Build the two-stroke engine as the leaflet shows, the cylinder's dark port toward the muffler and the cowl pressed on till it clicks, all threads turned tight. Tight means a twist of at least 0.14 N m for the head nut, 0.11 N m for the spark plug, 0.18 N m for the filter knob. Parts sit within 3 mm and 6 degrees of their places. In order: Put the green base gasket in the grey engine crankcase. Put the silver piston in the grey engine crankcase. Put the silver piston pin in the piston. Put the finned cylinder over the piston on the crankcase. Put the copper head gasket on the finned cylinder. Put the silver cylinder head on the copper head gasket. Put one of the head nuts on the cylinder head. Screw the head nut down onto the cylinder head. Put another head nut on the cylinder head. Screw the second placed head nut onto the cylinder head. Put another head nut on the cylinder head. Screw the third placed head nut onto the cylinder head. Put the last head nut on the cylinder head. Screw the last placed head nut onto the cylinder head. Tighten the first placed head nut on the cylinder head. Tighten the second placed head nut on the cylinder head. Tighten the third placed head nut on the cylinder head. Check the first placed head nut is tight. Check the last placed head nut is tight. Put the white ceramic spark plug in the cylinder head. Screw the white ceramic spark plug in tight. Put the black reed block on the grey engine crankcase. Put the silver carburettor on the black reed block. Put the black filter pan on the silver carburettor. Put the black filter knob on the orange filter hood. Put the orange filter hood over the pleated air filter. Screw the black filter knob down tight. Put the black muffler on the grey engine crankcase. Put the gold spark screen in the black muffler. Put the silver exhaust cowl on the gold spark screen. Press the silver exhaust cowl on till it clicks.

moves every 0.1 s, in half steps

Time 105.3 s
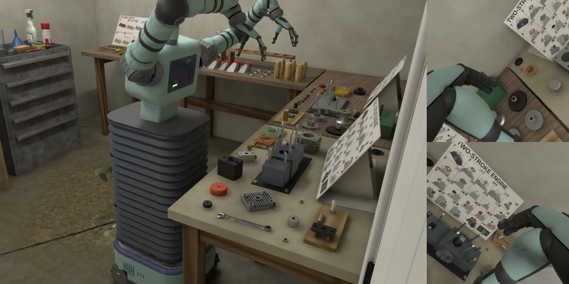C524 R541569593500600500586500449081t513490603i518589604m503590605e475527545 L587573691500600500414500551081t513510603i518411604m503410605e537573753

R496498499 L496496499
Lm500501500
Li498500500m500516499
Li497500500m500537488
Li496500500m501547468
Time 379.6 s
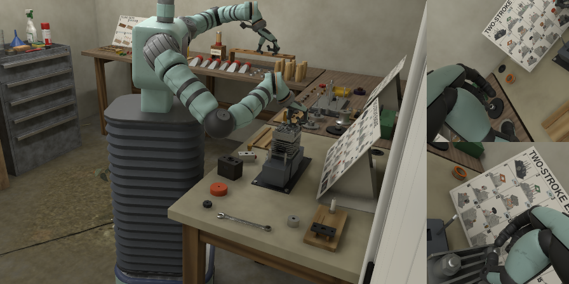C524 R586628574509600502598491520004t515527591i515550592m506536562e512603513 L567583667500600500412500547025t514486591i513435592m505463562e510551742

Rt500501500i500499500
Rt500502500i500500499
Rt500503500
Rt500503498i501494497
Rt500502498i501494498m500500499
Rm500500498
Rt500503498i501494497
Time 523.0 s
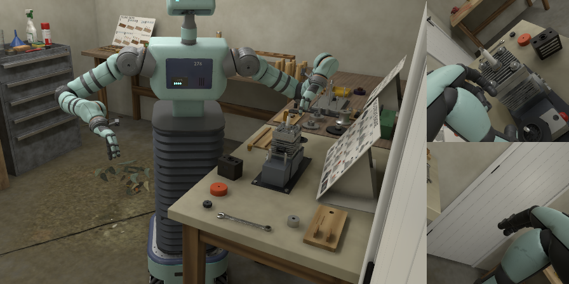C524 R426645538525587457544450425081t513490603i518589604m503589605e358624631 L594621592486599507547500588033t514491597i513427600m505463573e608623665

Lt501520506i504486505m499450532
Lt499512501i504494501m500461516
Lt498506499i502496499m500477502
L499496502m500489499
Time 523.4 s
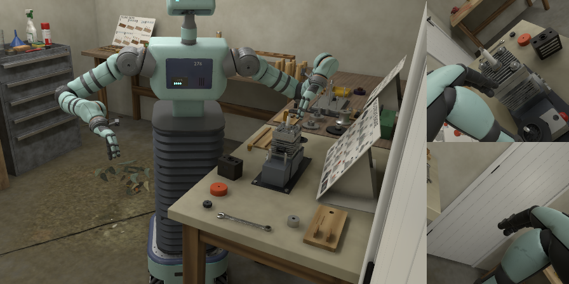C524 R426645538525587457544450425081t513490603i518589604m503589605e358624631 L594621592486599507547500588081t514509604i517413605m504417605e608623665

hold
Lm500496500
L508500509t500497501i500504501m500506500
L534506525499502498500t500491501i500510501m500512500
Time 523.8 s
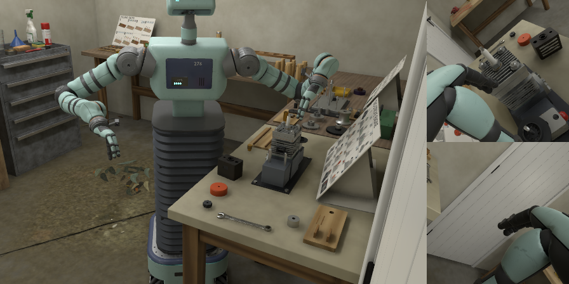C524 R426645538525587457544450425081t513490603i518589604m503589605e358624631 L595621592486599507547500588081t513510603i517413605m504412605e608623665

L560512543497506495500t500489501i500511500m500512500e487510529
L577516557495508494500t500494500m500505500e486510533
L584520561498506493500t500496500i500501499m500504500e489504536
L586520562498506493500i501500500m500502500e493492536
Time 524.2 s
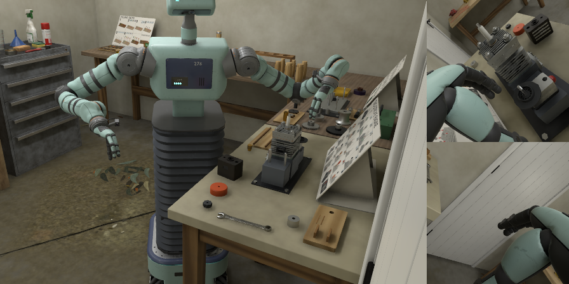C524 R426645538525587457544450425081t513490603i518589604m503589605e358624631 L611625603489599505551501586065t513500604i517424605m504422605e605625673

L586518560498508493500t500493500i500503500m500504500e497480537
L588518562498508493500t500497500i500501500m500501500e500476534
L586520562498506493500t500499500e504472528
L586520562499506491500e506466527
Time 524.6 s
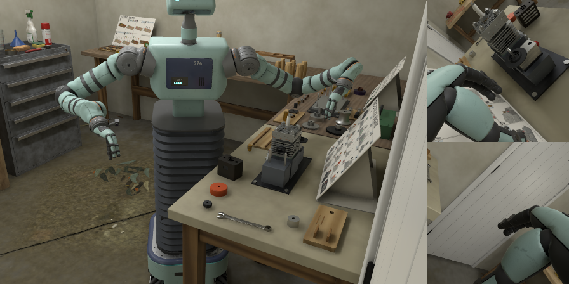C524 R426645538525587457544450425081t513490603i518589604m503589605e358624631 L630630616493600503555502583059t513496605i518425605m504425605e605620680

L586518562499506491500e510468516
L584524561498506493500e511472505
L575536554498506493500e510484495
L555564540498506493500
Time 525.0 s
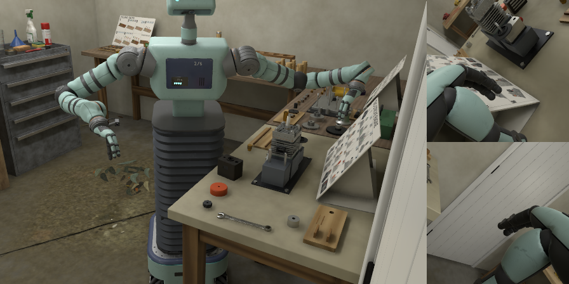C524 R426645538525587457544450425081t513490603i518589604m503589605e358624631 L648637629497600500559501581060t513497605i518425605m504425605e607614681

L536586526
L526588518501502496500
L518580516501502496500
L515562513
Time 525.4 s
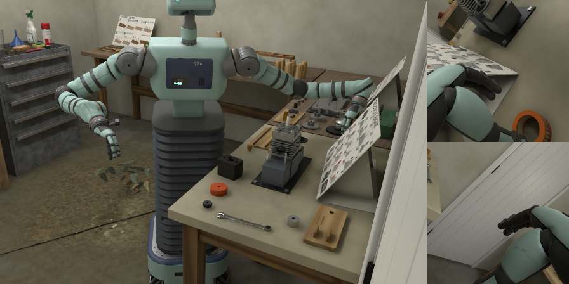C524 R426645538525587457544450425081t513490603i518589604m503589605e358624630 L655656634498600500561501579060t513497605i518425605m504425605e606622675

L510540509
L503518505e496514484
L499502502
hold
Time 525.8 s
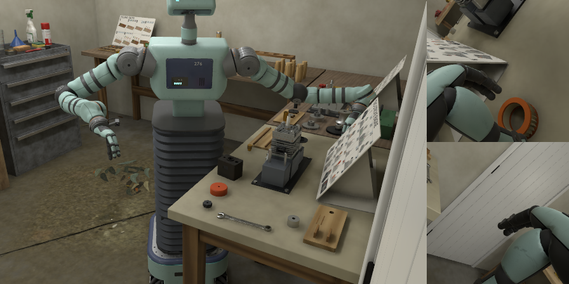C524 R426645538525587457544450425081t513490603i518589604m503589605e358624631 L657662635499600500561501579060t513497605i518425605m504425605e605625671

L499496502501500498500
hold
hold
L498512499
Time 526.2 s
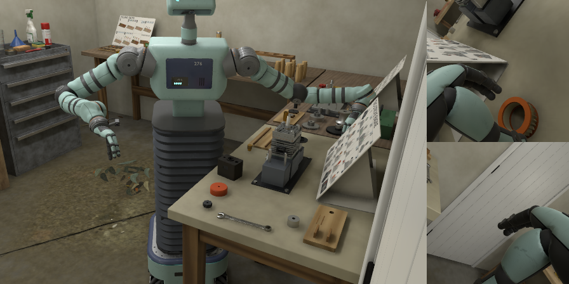C524 R426645538525587457544450425081t513490603i518589604m503589605e358624631 L657662635500600500561500579060t513497605i518425605m504425605e605625671

L498528499
L499528502
L499522502
L498510501
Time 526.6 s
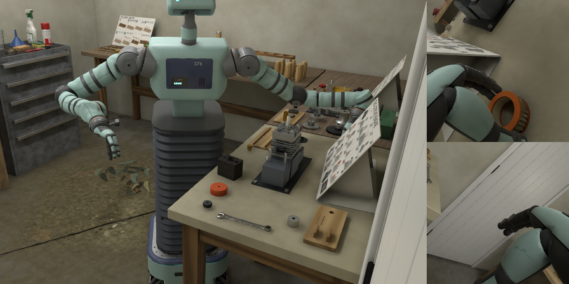C524 R426645538525587457544450425081t513490603i518589604m503589605e358624631 L657669634500600500561500579060t513497605i518425605m504425605e604628669

L498500501
hold
hold
L499496502500502500500t500496500i500505500m500505500
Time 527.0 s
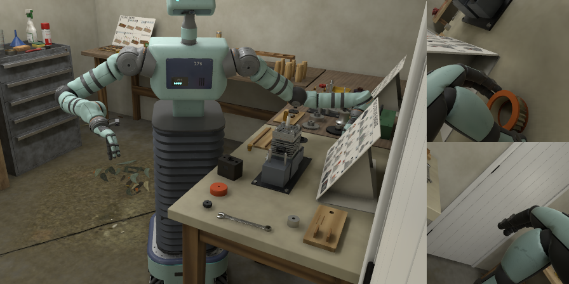C524 R426645538525587457544450425081t513490603i518589604m503589605e358624631 L657669634500600500561500579060t513497605i518425605m504425605e604628668

hold
L499496502t500496500i500505500m500505500
Lt500496500i500505500m500505500
Lt499496500i500505500m500505500
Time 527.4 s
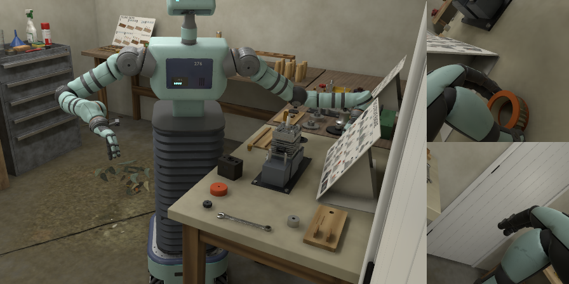C524 R426645538525587457544450425081t513490603i518589604m503589605e358624631 L657669634500600500562500579049t513493605i518431605m504431605e604628668

Lt499496500i500505500m500505500
Lt499500500i500501500m499500500
Lt501495500i500502500m500501500
Lt501490500i500504500m500502500
Lt501488499i500506499m500503499
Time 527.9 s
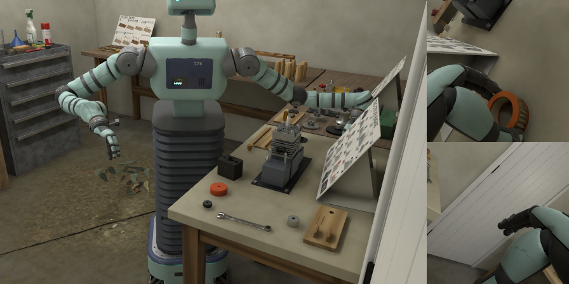C524 R426645538525587457544450425081t513490603i518589604m503589605e358624631 L657669634500600500562500579046t513491605i518433605m503432605e604628668

L498492501
L494464498t501489499i500508499m500505499
L487434494
L478416489498498499500
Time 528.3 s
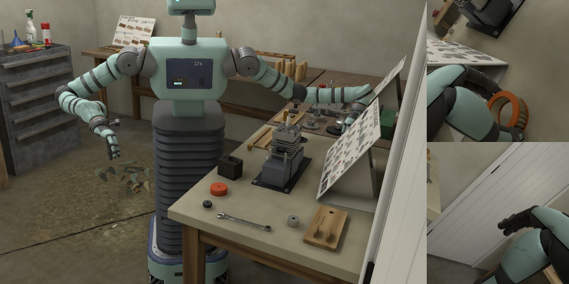C524 R426645538525587457544450425081t513490603i518589604m503589605e358624631 L655660633501600500562499579045t513491605i518433605m503433605e605626672

L469408484t500489499e502472540
L466406481499498502500e506466535
L463410476499496502500e507464531
L450432466499496502500e499482525
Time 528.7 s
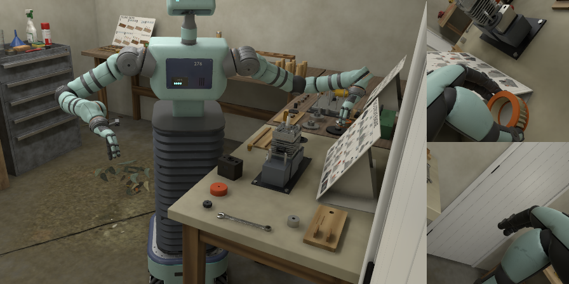C524 R426645538525587457544450425081t513490603i518589604m503589605e358624631 L647641628501600501560499580045t513491605i518433605m503433605e606619681

L432456456499496502500
L422474449497494503500
L418484446497492503500
L418488446498492501500e487526496
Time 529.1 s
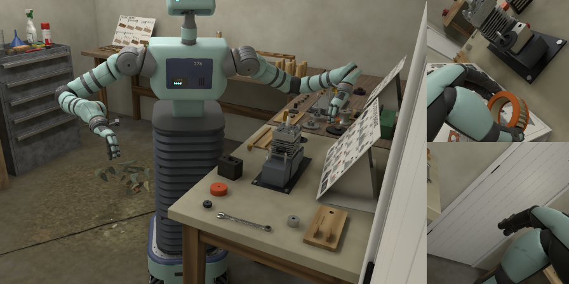C524 R426645538525587457544450425081t513490603i518589604m503589605e358624631 L630636616501600501556499583045t513491605i518433605m503433605e603621684

L416488445498494501500e489526488
L416486445499494502500e494520486
L416488445499492502500e499516483
L416488445498492501500e501516477
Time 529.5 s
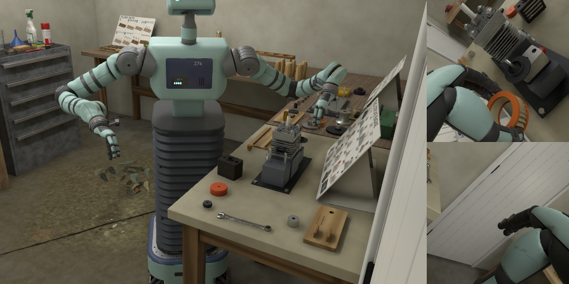C524 R426645538525587457544450425081t513490603i518589604m503589605e358624631 L612634604501600501551499586045t513491605i518433605m503433605e602625681

L418488446497494503500e504512472
L425488450497494503500e507508469
L434492457498494501500e507508471
L451500468e501510475
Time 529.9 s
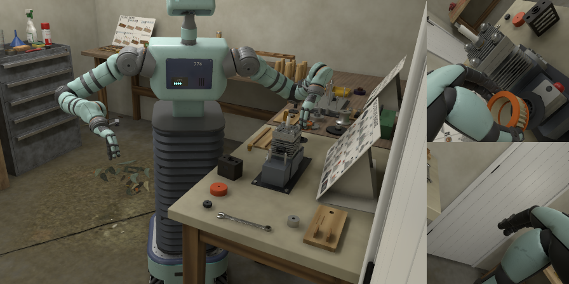C524 R426645538525587457544450425081t513490603i518589604m503589605e358624630 L597633594501600501547499588045t513491605i518433605m503433605e603627674

L468506480498498501500
L484504491
hold
hold
L499498502
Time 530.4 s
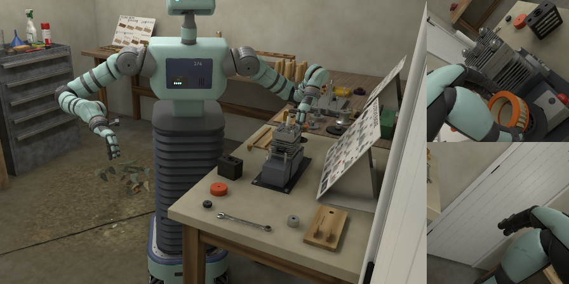C524 R426645538525587457544450425081t513490603i518589604m503589605e358624631 L594634592500600500547500588045t513491605i518433605m503433605e603628672

L500502500
L500508500
L499512502
L499518502
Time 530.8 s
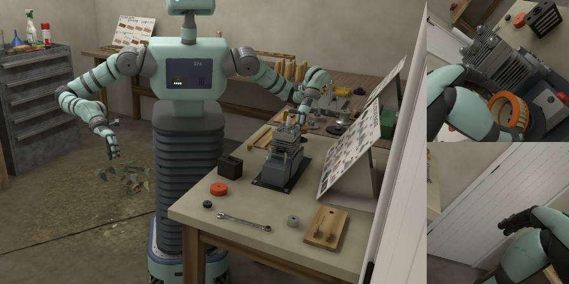C524 R426645538525587457544450425081t513490603i518589604m503589605e358624631 L594636591500600500547500588045t513491605i518433605m503433605e602630672

L499524502
L499528502501500498500
L499530502e479526500
L499518502
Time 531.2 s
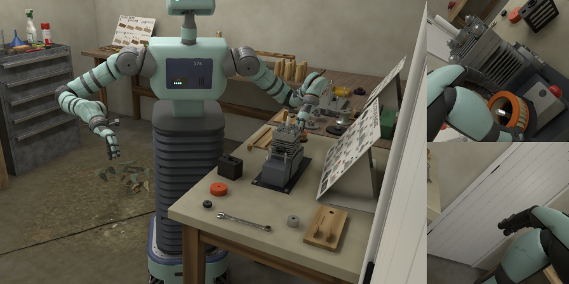C524 R426645538525587457544450425081t513490603i518589604m503589605e358624631 L594643591501600500547500588045t513491605i518433605m503433605e598635673

hold
hold
L499496502500498500500t500492499i499505499m501503499
Lt500497500i500502500m500501500
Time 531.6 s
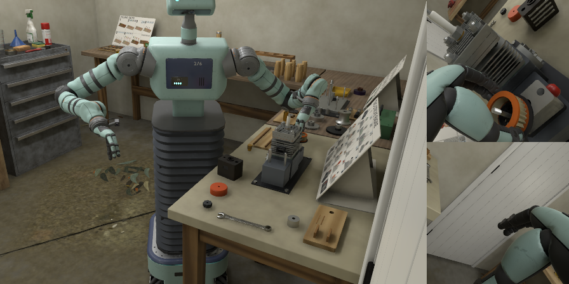C524 R426645538525587457544450425081t513490603i518589604m503589605e358624631 L594643591501600500546500589046t513491605i518433605m504433605e597635673

Lt500501500i500499500m500499500
L499498502t500501500i500498500m500498500
Lt500501500i500498500m500498500
Lt500502500i500498500m500497500
Lt500505500i500494500m500494500
L499496502500502500500i500494500m500494500
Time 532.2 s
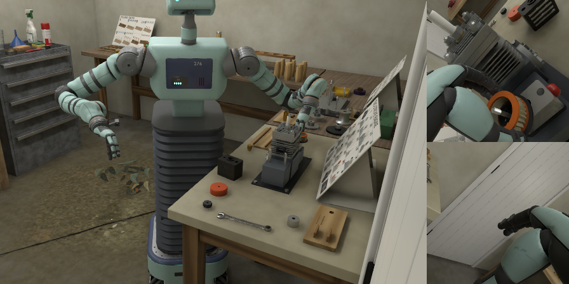C524 R426645538525587457544450425081t513490603i518589604m503589605e358624631 L594643591501600500546500589055t513495605i518428605m503427605e597635673

Lt500503500i500495500
L499498502
hold
hold
Le505492506
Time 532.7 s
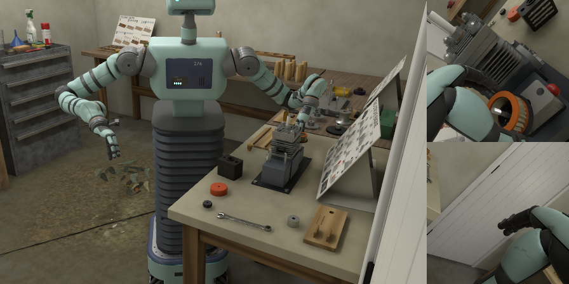C524 R426645538525587457544450425081t513490603i518589604m503589605e358624631 L594643591501600500547500588060t513497605i518425605m503425605e597635673

Le516474517
Le523458526
Le521462521
hold
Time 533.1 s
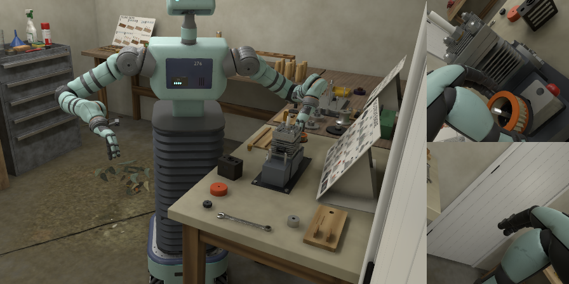C524 R426645538525587457544450425081t513490603i518589604m503589605e358624631 L594643592501600500547499588060t513497605i518425605m503425605e602628677

hold
hold
hold
Le484530485
Le471552472
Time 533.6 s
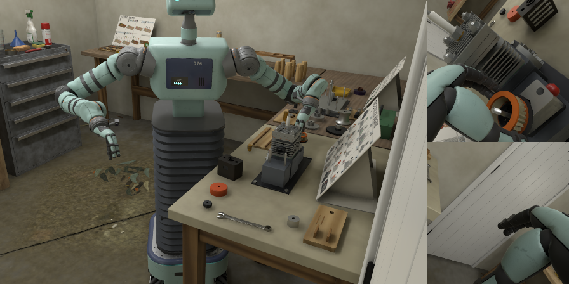C524 R426645538525587457544450425081t513490603i518589604m503589605e358624631 L594643591501600500547500588060t513497605i518425605m503425605e600630676

L499496502t500501500i500498500m500499500e471552466
L499470502t500504500i500495500m500495500e497516474
L500434500500498500500e533466487
L496410499e553432489
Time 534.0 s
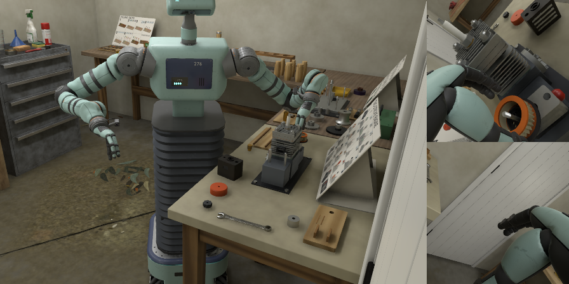C524 R426645538525587457544450425081t513490603i518589604m503589605e358624631 L594637591501600500546500589067t513500605i518421605m503421605e600633671

L492398498e557420484
L481396488500496500500e555414477
L467400477499490502500e549410469
L450420464499482502500e539418455
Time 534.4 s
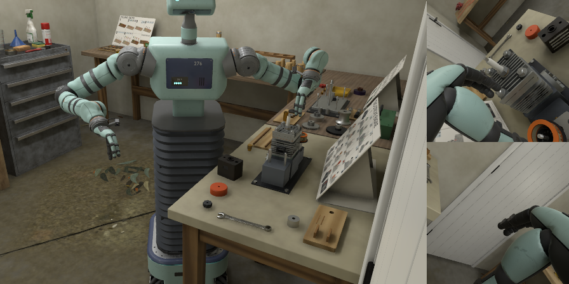C524 R426645538525587457544450425081t513490603i518589604m503589605e358624631 L590615588501600500543500590069t513501605i518420605m503420605e612613666

L435446453500478500500
L423476445498476501500
L416502439498474501500
L418526441498474501500e508424433
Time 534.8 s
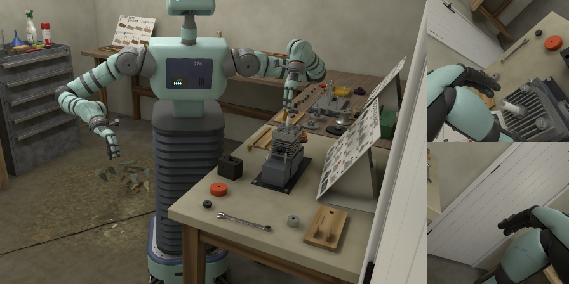C524 R426645538525587457544450425081t513490603i518589604m503589605e358624631 L573609576501600501525498597069t513501605i518420605m503420605e618594653

L423544445497476503500e501452427
L428554447497478503500e493496408
L430560447497478503500e481540392
L428560447496478501500e470568386
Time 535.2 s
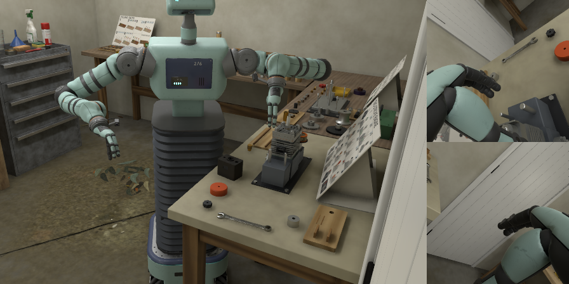C524 R426645538525587457544450425081t513490603i518589604m503589605e358624631 L558621564500600502507498600069t513501605i518420605m503420605e616591633

L426560448496480501500e453578387
L424560448498480501500
L423560449498478501500
L423560449498478499500
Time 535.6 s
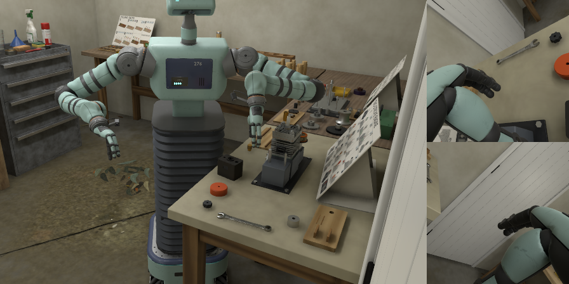C524 R426645538525587457544450425081t513490603i518589604m503589605e358624631 L542635552500600501490499599069t513501605i518420605m503420605e604606610

L425562450498480499500
L428564449498480501500
L427564451498478501500
L432562454498480499500
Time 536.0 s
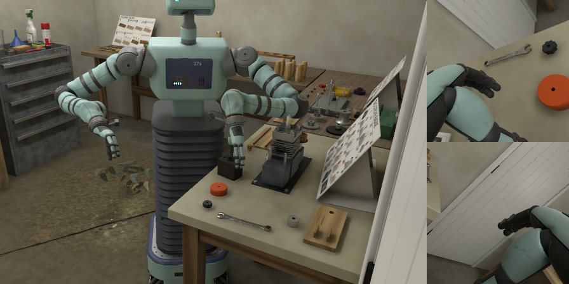C524 R426645538525587457544450425081t513490603i518589604m503589605e358624631 L526649540500600501473499596069t513501605i518420605m503420605e586617595

L439560460498482499500
L502498499500500500500
hold
hold
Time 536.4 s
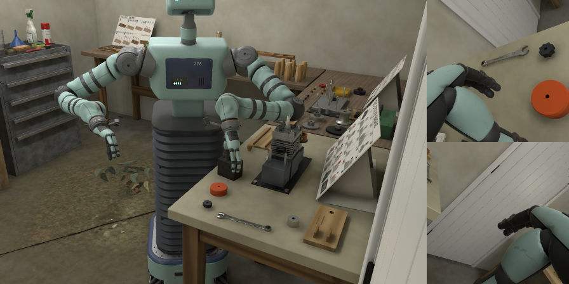C524 R426645538525587457544450425081t513490603i518589604m503589605e358624631 L525650538500600501471499596069t513501605i518420605m503420605e584618594

hold
hold
R501494502 L499496502
R501484502e499486498 L501486502e497490503
R501468502e497466497 L501468502498500499500e495476509
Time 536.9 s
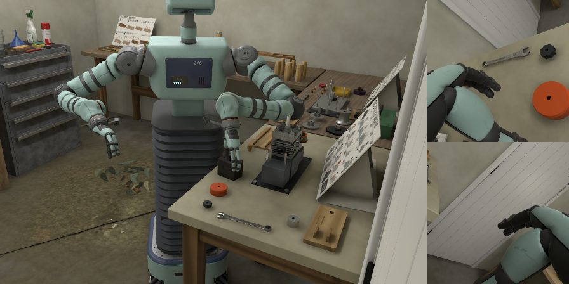C524 R426643538525587457544450425081t513490603i518589604m503589605e357623631 L525648538500600501471499596069t513501605i518420605m503420605e584617594

R501452504e497450497 L499452504e493462510
R501444504498500499500e497444497 L500444506e493458510
R501446502e497446495 L501446504e493458510
R501456502e501454496 L502458501e492462512
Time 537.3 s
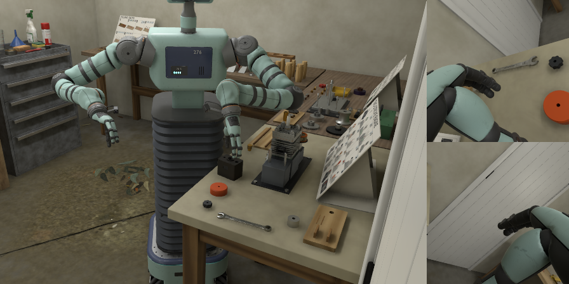C524 R426632538526586456543449426081t513490603i518589604m503589605e356611630 L525636539500600500471500596069t513501605i518420605m503420605e583608596

R500460500e501456496 L502462501e492466512
R502462501e501458496 L502462501e492468512
R501462502e501458496 L501464502e490470512
R501468502502500501500e502460499 L501470502e490474514
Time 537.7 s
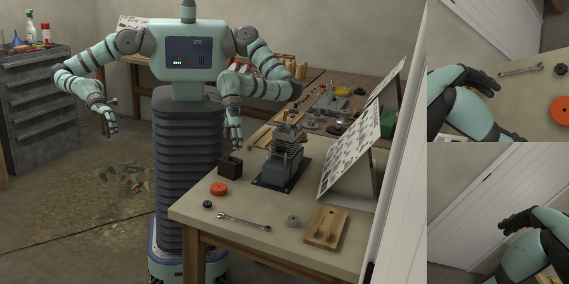C524 R426624538526586456543449426081t513490603i518589604m503589605e356601630 L525629538500600500471500596069t513501605i518420605m503420605e581600599

Re505474497 L501484502e490488514
Le491502508
hold
hold
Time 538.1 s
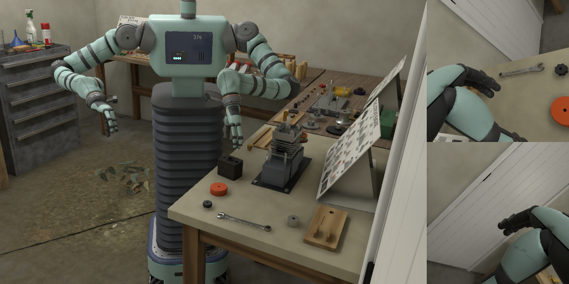C524 R426623538526587457543450425081t513490603i518589604m503589605e357598630 L525628538500600500471500596069t513501605i518420605m503420605e580599601

L502496501
Li500501500m500501500
L494508492500502500500t500494500i500507500m500506500
L482528476500506500500t500489500i500512500m500512500
